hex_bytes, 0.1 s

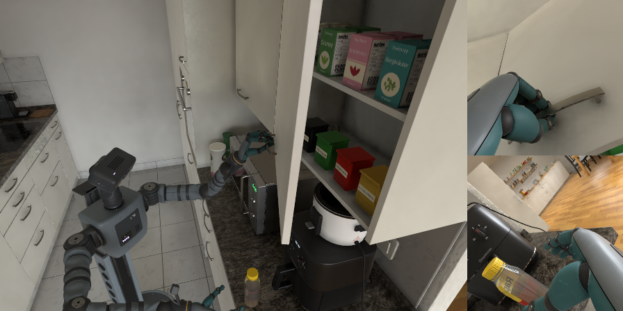R -17 907 556, 76 14 63, 64 0 -77, 90, tips 15 -6 125, 21 99 126, 4 99 125, -12 100 122, -28 100 105. L 131 473 885, 96 -22 -18, 21 98 -4, 0, tips 15 -42 123, 22 -52 125, 4 -49 124, -12 -49 122, -28 -59 109. Camera 1025, 0 51 86, 100 1 0

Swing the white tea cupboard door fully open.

8008027FF7FF80080011B8008008008008008008008008008008008008008008007F47E27788228B47D6FFF800800800800800800800800800800800800800800800
